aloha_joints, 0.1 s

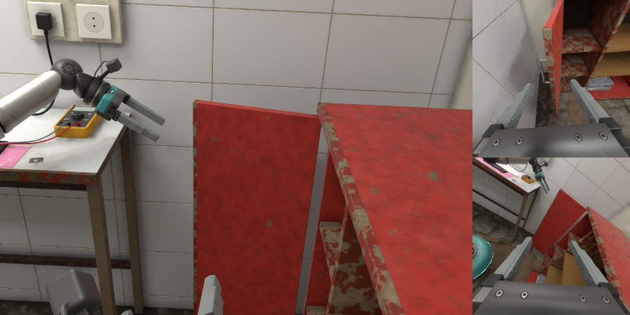R joints 38 41 -19 104 -70 82 -74, 398 -63 945, 0 92 -40, 90 18 41, 80. L joints -31 38 69 91 88 -69 131, 265 596 824, 85 2 -53, 3 -100 1, 80. Torso joints 122. Camera 457 -394 1293, 0 88 -48, 100 3 4
[-0.540, 0.667, 1.208, 1.592, 1.533, -1.209, 2.291, 1.00, 0.670, 0.713, -0.335, 1.813, -1.222, 1.425, -1.298, 1.00, 0.122]

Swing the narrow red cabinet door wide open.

done
